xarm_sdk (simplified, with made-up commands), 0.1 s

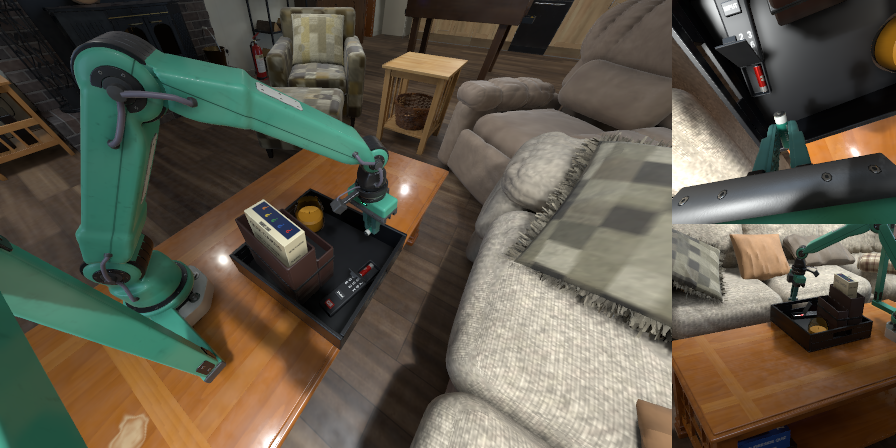R 412 -332 138, 11 -9 -99, 22 97 -6, 13. Camera 44 -475 584, 54 38 -75, 57 -82 0
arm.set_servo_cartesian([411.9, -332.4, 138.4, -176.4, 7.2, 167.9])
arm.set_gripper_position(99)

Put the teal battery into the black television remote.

arm.set_servo_cartesian([380.6, -356.8, 129.5, -178.7, 2.5, 167.2])
arm.set_gripper_position(0)
